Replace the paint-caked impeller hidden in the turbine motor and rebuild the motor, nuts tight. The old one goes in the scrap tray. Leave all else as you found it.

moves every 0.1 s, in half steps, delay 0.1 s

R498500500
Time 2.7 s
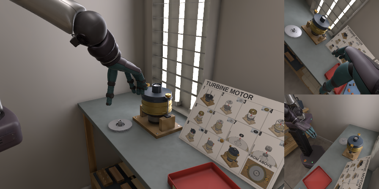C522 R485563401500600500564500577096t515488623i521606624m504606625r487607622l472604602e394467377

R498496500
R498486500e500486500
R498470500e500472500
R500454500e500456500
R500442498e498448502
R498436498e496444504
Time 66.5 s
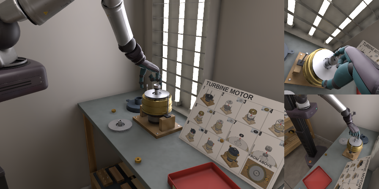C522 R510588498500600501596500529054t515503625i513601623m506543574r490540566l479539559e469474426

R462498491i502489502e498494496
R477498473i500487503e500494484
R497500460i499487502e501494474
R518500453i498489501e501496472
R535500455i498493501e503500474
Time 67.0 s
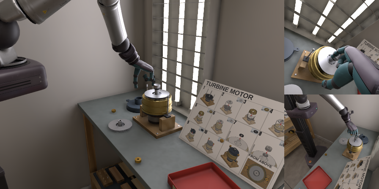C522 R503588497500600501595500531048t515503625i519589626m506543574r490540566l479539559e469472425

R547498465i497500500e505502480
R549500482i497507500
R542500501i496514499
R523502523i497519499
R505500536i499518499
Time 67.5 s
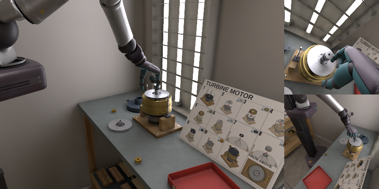C522 R511588492500600501596500529044t515504625i514581626m506543574r490540566l479539559e469473421

R493500530i500511499
Ri502504500
Ri502500500
Ri502497501
Ri501495501
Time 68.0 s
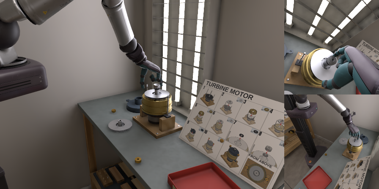C522 R511588497500600501596500529052t515503625i514598624m506543574r490540566l479539559e469474425

R498498500i501494501
R496498500i501493501
R484498508i501492501
R469498517i501491501
R457498519i500490501
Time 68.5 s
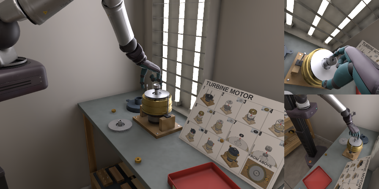C522 R511588497500600501596500529052t515503625i515598624m506543574r490540566l479539559e469474425

R452498511i500487501
R460498491i498485501
R477498475
R497498466i499500500e501496478
R513500460i500505500e503498470
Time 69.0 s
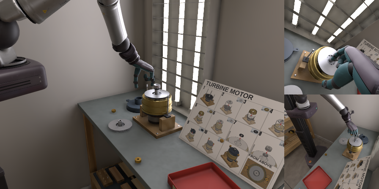C522 R503588497500600501595499530045t515503625i515584625m506543574r490540566l479539559e468472426

R529498463i500506500e503500470
R541500469i499508500e505502478
R547500483i499511500e504506490
R542500503i499515499e506510502
R521500525i501513499
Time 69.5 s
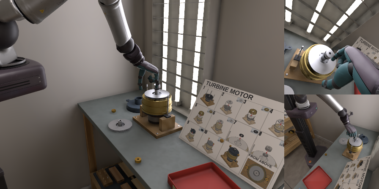C522 R510588491500600501596499529047t515503625i514588626m506543574r490540566l479539559e469472421

R501498534i501506499
R481498537i501501500
R467498535i501498500
R457498525i501495501
R454500513i501491501
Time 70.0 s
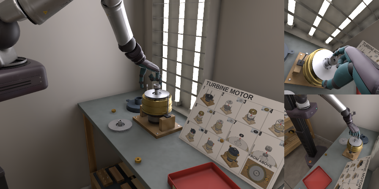C522 R509588498500600501596500529053t515504625i515601624m506543574r490540566l479539559e469473426

R462500491i499489502
R477498475i498491501
R497498464i499494500
R515500458e503496472
R531500461i499501500e505502470
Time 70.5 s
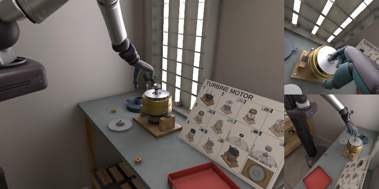C522 R503588496500600501595499530046t515503625i516585626m506543574r490540566l479539559e468471426

R541500467i499505500
R543500483i498510500
R538500503i499513499
R519500525i500511499
R501498536i501506499
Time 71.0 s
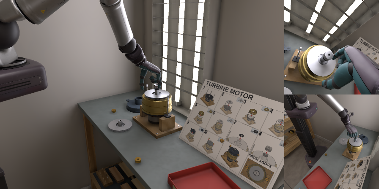C522 R511588491500600501596500529047t515503625i514588625m506543574r490540566l479539559e469472422

R481498537
R467498535
R455498527i502496501
R452500513i501492502
R460500493i500489502
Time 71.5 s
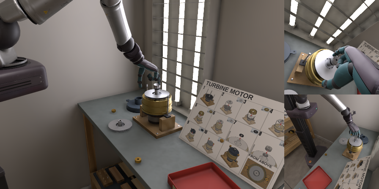C522 R507588500500600501595500530053t515503625i516599624m506543574r490540566l479539559e468473427

R477498473i499490502e500496484
R497498464
R515500458i499497500
R531500463
R541500467i498504499
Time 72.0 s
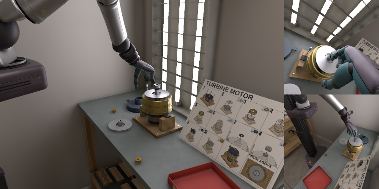C522 R504588495500600501595499530044t515503625i516582626m506543574r490540566l479539559e468471424

R544500485i498509500
R540500503i499513500
R521500523i500512499
R503500534i501507499
R501498532i501503499
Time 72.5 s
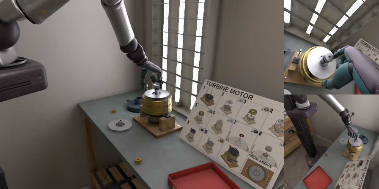C522 R512588494500600501596500529050t515504625i514593625m506543574r490540566l479539559e469472423

R511498526i502500500
R516498516i502497500
Ri501496501
hold
Ri499497501
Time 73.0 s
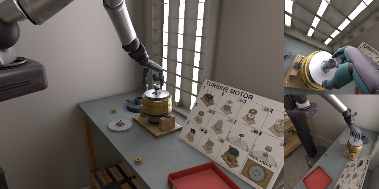C522 R514588498500600501596500529049t515504625i516593625m506543574r490540566l479539559e469474427

hold
hold
R504504500t501502498i500495494
R510510500t501508491i500490485
R516516502t501512483i501489483
R518518503i500496491
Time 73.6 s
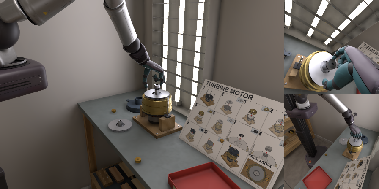C522 R515589498500600500596500530038t516509620i515582616m506543574r490540566l479539559e469475427

R518516503t500507495i500499502
R514514500t499510500i502488494m500500497r500500498l500500498e510522500
R510508500t501519499i504478488r500500497
Rt499498499i500501500m500500501r500501500l500500501
Rt500492497i499510502m500500502r500500502
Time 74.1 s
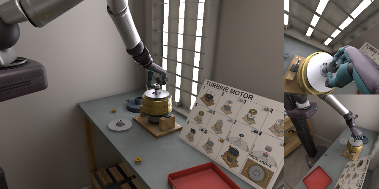C522 R518592499500600500596500530015t516525610i518567605m506543572r490540564l479539558e471479427

Rt500490496i498513502r500500502
Ri500505498
Rt500499499i500501499
Rt501505500i501495500
Rt500505499
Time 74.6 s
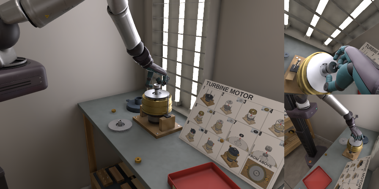C522 R518592499500600501596500530030t516516607i516578608m506543574r490540566l479539560e471479427

Ri500495500
Rt500503500i500495500
Ri500495500
Rt501502500i501495500
Ri501495500
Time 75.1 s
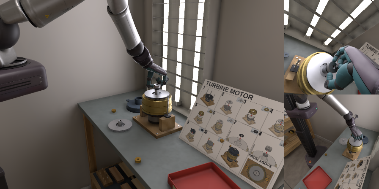C522 R518592499500600501596500530020t516522607i517570608m506543574r490540566l479539560e471479427

Rt501503500i501495500
Rt500503500i500495500
Rt499500500i500499500
Rt499502499i500497498m500500499r500500499l500500499
Rt500504498i501495497m500500497r500500497l500500497
Rt501506498i501494497l501500497
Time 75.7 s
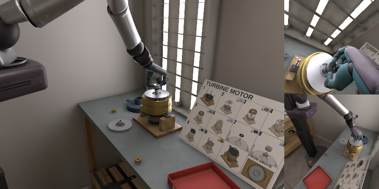C522 R519592499500600501596500530017t517523607i517567608m506543574r490540566l479539560e471479427

Rm500500497r500500497
R498492498500494500500t500506498i501492497m500500497r500500497l501501497
R498482500500480500500m500500497
R494466502500474500500m500500497r500500497
R488450504m500500497r500500497l500500498
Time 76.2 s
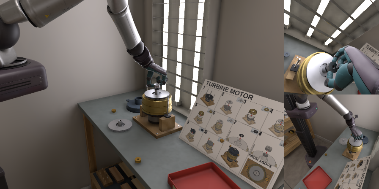C522 R518592499500600500594500533015t517525607i517567608m506543569r490540561l479540555e471478427

R468446515500488500500
R437460532500492500500m500500497r500501497l500500498
R410486547500494500500e487484528
R394514557500494500500e495504542
R390538559500494500500i501492497m500501498r499501499l500501499e502526552
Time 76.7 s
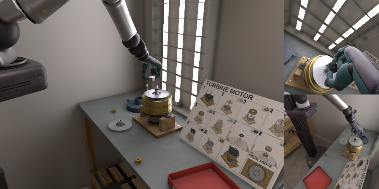C522 R510583503500600500590500543015t517525607i517567608m506544565r490541558l479540553e468471427

R390558559500494500500e506542562
R396572555500494500500e508556566
R400584551500494500500m500501499r500501499l500501499e510568570
R408592547500494500500e510580570
R415602543500492500500
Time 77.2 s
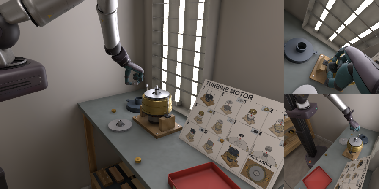C522 R488595516500600500588500547016t517525607i517567608m506545563r490542557l478541552e469480439

R425610538
R435616534502494500500
R445622528502494500500e496614556
R455626523502492500500e493616548
R468626513e491616538
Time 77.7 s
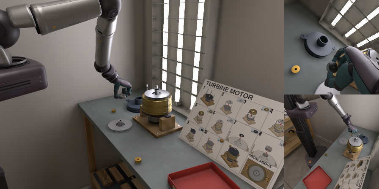C522 R473619524500600500586500551016t517525607i517567608m506545562r490542556l478542551e469500453

R478618507500494498500
R488596504500496498500
R494572500
R498542498
R498520498
